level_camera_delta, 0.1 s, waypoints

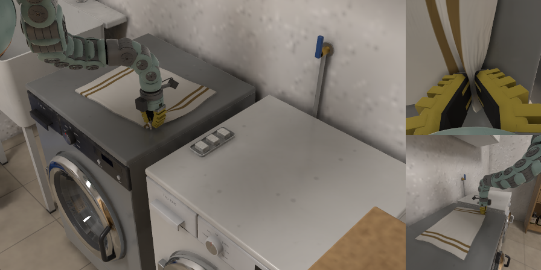R -163 935 1270, -1 100 1, 78 1 -63, 2. Camera 958, -1 62 79, 100 1 0

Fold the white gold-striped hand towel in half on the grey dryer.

R505499492500499500501
